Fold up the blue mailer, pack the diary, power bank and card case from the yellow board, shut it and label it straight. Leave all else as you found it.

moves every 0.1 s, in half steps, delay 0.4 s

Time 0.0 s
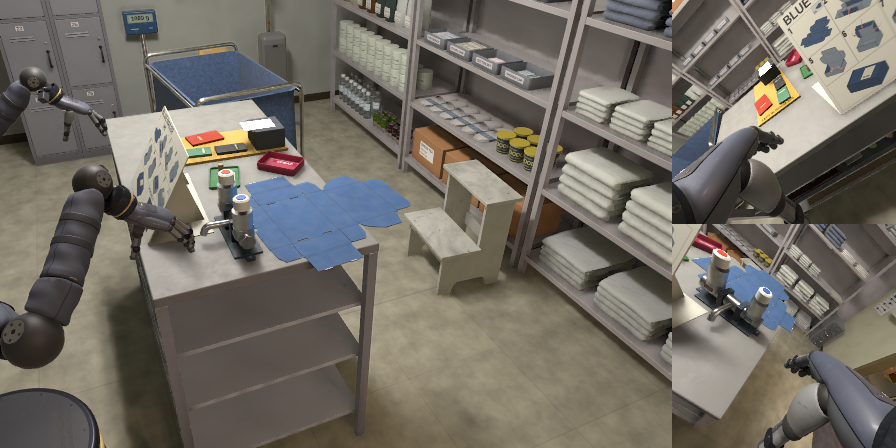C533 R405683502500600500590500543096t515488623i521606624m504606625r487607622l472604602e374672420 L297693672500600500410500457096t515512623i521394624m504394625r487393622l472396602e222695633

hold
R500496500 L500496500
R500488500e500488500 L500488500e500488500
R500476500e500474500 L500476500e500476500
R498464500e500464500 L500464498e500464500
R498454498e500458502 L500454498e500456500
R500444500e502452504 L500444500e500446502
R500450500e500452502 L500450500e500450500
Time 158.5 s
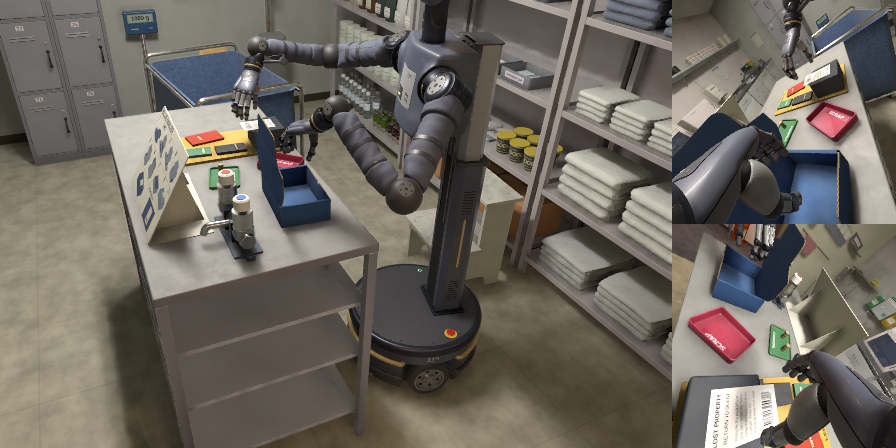C533 R424688710492600502480500402083t515498624i521596625m504596626r487596621l473597606e493657777 L476685627485599508584517449053t515487624i521420626m503419625r487419622l473417609e550679556

R500500504 B503499524
L500498502 B502499515
R500500504 B501499507
L498500502
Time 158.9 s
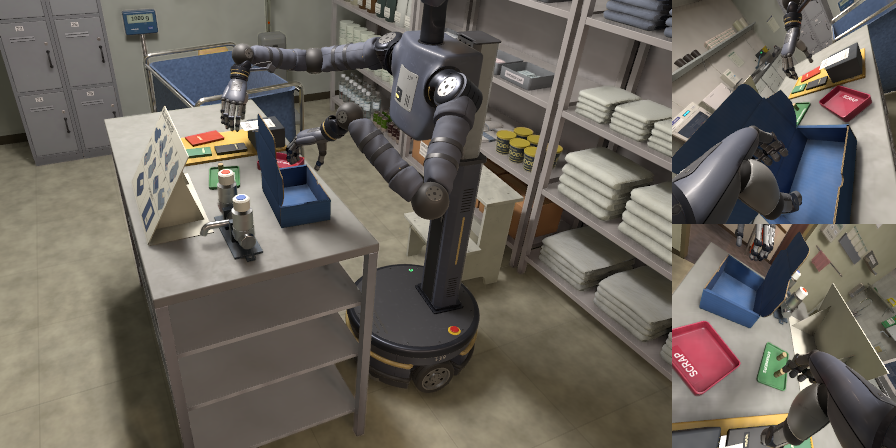C533 R420688690491600501493500400083t515498624i521596625m504596626r487596621l473597606e479657765 L482686613484599506590517460053t515487624i521420626m503419625r487419622l473417609e564679552

hold
hold
hold
hold
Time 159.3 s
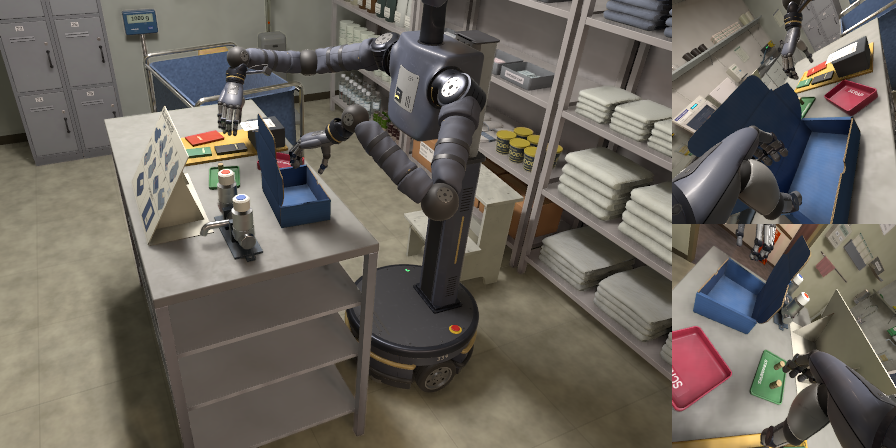C533 R419688685491600500496500400083t515498624i521596625m504596626r487596621l473597606e476657761 L483685610484598506591517463053t515487624i521420626m503419625r487419622l473417609e567679551

Rt500499500i500501500 B500500500
Rt500493499i500509497m500504498r500502500
Rt499482495i500521491m500515495r500510497l499505498
Rt498473488i500527486m500523490r500520493l498514491
Rt502473484i500524485m500529485r500524489l497522484
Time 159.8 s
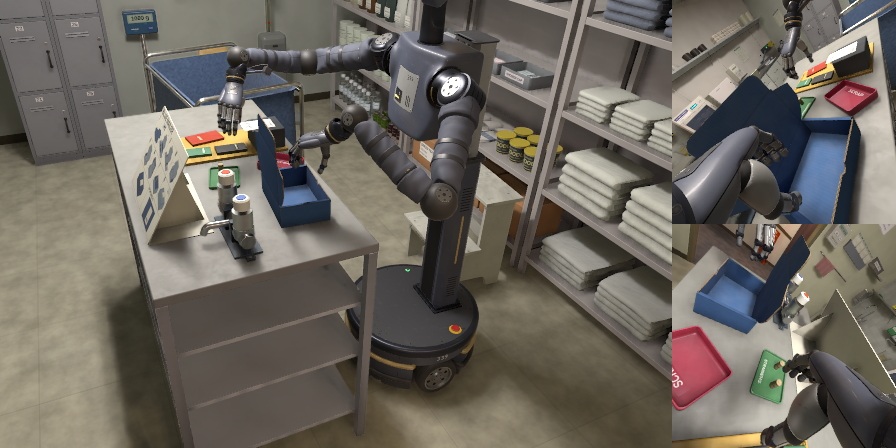C533 R419688685491600500495500400083t515498624i521596625m504596626r487596621l473597606e477657762 L483685610484599506591517462053t515487624i521420626m503419625r487419622l473417609e566679551

Rt500483487i500515490r500523487l498522482
Rt500493493m500512492
Rt499498497i500503498r500509493
Rt500499498l499504495
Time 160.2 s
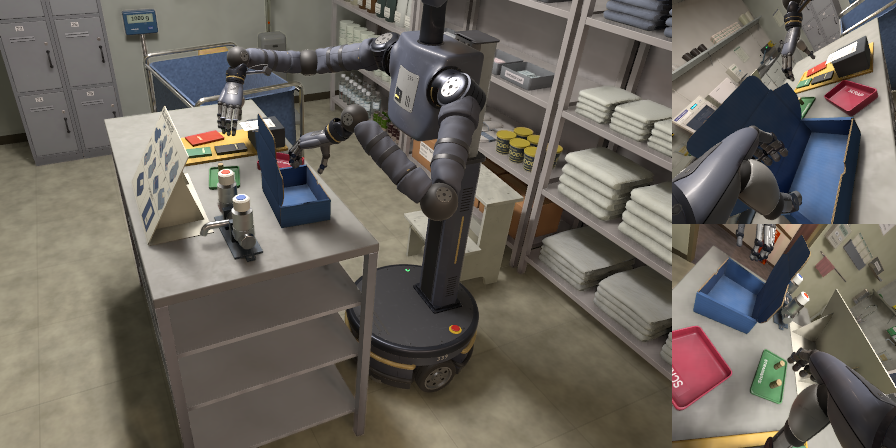C533 R419688685491600500496500400096t514472615i521623612m504618616r487614615l471608600e477657762 L483685610484599506591517462053t515487624i521420626m503419625r487419622l473417609e566679551

R494500506500504500500t500503502i500498501m500499500r500498502l500499501 L502500490
R479504523500514498500t500508506i500493504m500497502 L507500468500498500500
R466506542498526498500t500503504i500496504m500496504 L513500445500494500500
R454508554498534498500t500507505i500495503m500497502l500501499 L517500429500494500500
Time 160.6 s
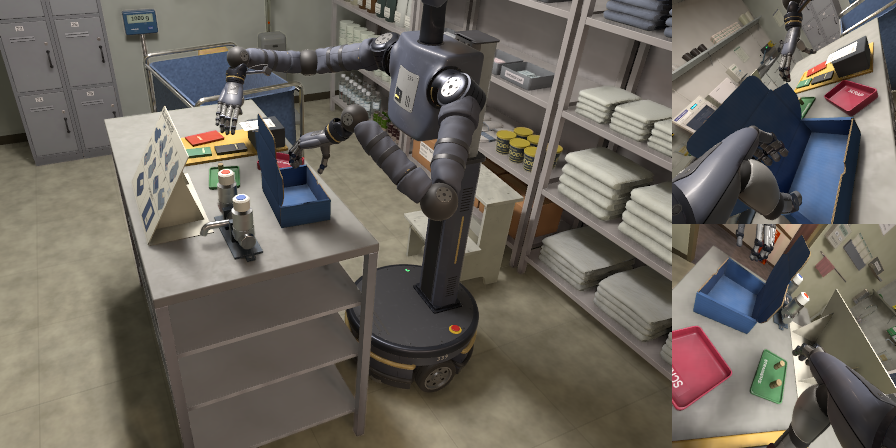C533 R419688685491600500496500400096t515464607i521630607m504630608r487630605l470623586e477657762 L483685610484599506591517462053t515487624i521420626m503419625r487419622l473417609e566679551

R449508560498538498500t500497498i500501500m500499501 L518500419500494500500
R447508561498540498500t500503502i500497502m500498501 L518500415500494500500
R445510561498540498500t500497498i500502500m500500501 L518500415500492500500
R445510561498538498500i500501500 L518500417500492500500
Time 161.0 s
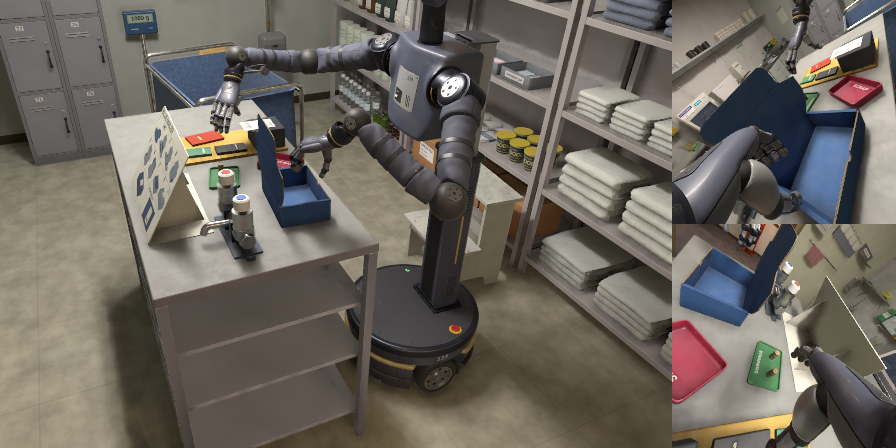C533 R412689693493600501479499402096t515469612i521625611m504627611r487626608l471620589e478657764 L485686600484599505592517465053t515487624i521420626m503419625r487419622l473417609e575675547

R447508563498538498500 L518500419500494500500
R447508563498538498500 L517500425500494500500
R447508563498540498500 L513500439502494500500
R447510561498540498500 L508500462
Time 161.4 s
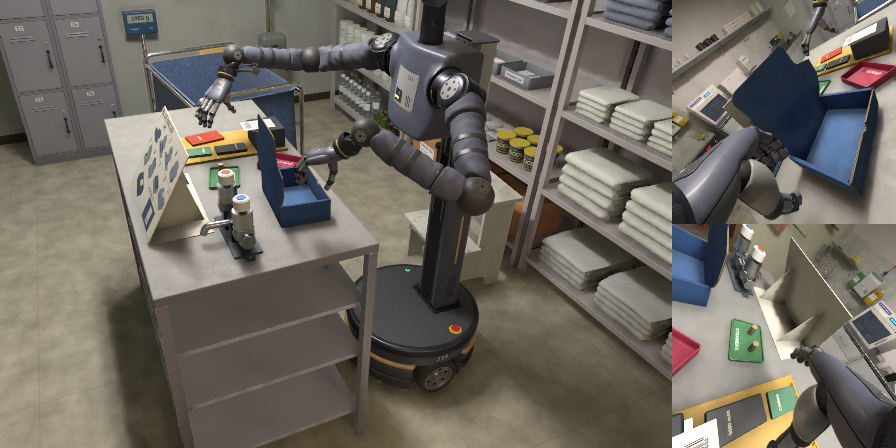C533 R401691706495600500452498412096t515469611i521625612m504626612r487626608l470622587e479657767 L489685582483598505594518470053t515487624i521420626m503419625r487419622l473417609e589668542

R449514556498536498500e492490492 L505500480
R454524550500530498500
R466540538500524500500
R481562523500516500500 L500500500
